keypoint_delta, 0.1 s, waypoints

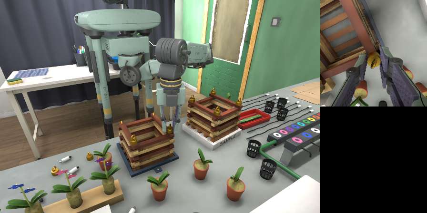R 28 334 500, -1 100 1, 100 1 4, 22. Base. Camera 471, -1 46 89, 100 1 0

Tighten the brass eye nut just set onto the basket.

R500500500486500499514500501 B500500500
